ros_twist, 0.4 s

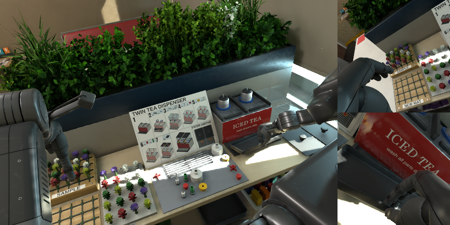R 431 -335 869, -1 0 -100, 98 -21 -1, 0, tips 16 41 124, 26 52 125, 9 54 126, -10 42 56, -22 42 51. L 377 463 1313, 0 0 -100, -100 0 0, 96, tips 15 12 123, 21 -106 124, 4 -106 125, -13 -107 122, -28 -104 102. Base. Camera -88 405 1670, 74 -36 -56, -51 -85 -13

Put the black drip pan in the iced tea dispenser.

right_twist: {linear: {x: 0.068, y: -0.013, z: -0.020}, angular: {x: -0.01, y: 0.00, z: 0.00}}
right_gripper: {position: 0.000}
right_thumb: {thumb_x: 0.000, thumb_y: 0.000, thumb_z: 0.000}
right_index: {index_x: 0.000, index_y: 0.000, index_z: 0.000}
right_middle: {middle_x: 0.000, middle_y: 0.000, middle_z: 0.000}
right_ring: {ring_x: 0.000, ring_y: 0.000, ring_z: 0.000}
right_little: {little_x: 0.000, little_y: 0.000, little_z: 0.000}
left_twist: {linear: {x: 0.001, y: 0.000, z: 0.000}, angular: {x: 0.00, y: 0.00, z: 0.00}}
left_gripper: {position: 0.096}
left_thumb: {thumb_x: 0.000, thumb_y: 0.000, thumb_z: 0.000}
left_index: {index_x: 0.000, index_y: 0.000, index_z: 0.000}
left_middle: {middle_x: 0.000, middle_y: 0.000, middle_z: 0.000}
left_ring: {ring_x: 0.000, ring_y: 0.000, ring_z: 0.000}
left_little: {little_x: 0.000, little_y: 0.000, little_z: 0.000}
cmd_vel: {linear: {x: 0.000, y: 0.000}, angular: {z: 0.000}}
